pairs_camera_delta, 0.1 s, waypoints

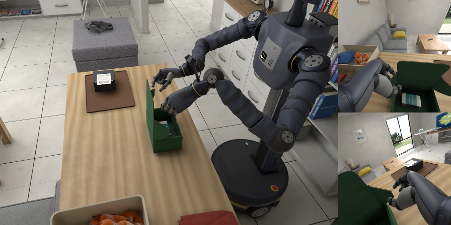R -57 -123 1260, -54 83 -14, -81 -47 34, 17, tips 15 24 125, 15 69 126, 6 44 74, -10 40 66, -22 39 59. L -5 -25 1033, -37 35 86, 78 -39 50, 18, tips 15 -24 124, 14 -71 127, 7 -43 74, -10 -40 66, -22 -40 59. Base. Camera 927, 3 -74 -67

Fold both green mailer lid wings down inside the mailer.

R: position x=-6 y=-14 z=-6 rotation rx=+6.0 ry=+4.5 rz=-9.2 grip=-1 thumb thumb_x=+0 thumb_y=+0 thumb_z=+0 index index_x=+0 index_y=+0 index_z=+0 middle middle_x=+0 middle_y=+0 middle_z=+0 ring ring_x=+0 ring_y=+0 ring_z=+0 little little_x=+0 little_y=+0 little_z=+0 | L: position x=+11 y=+71 z=-10 rotation rx=+8.4 ry=-14.2 rz=-3.5 thumb thumb_x=+0 thumb_y=+0 thumb_z=+0 index index_x=+0 index_y=+0 index_z=+0 middle middle_x=+0 middle_y=+0 middle_z=+0 little little_x=+0 little_y=+0 little_z=+0 | base forward=+0 left=+0 turn_left=+0.1
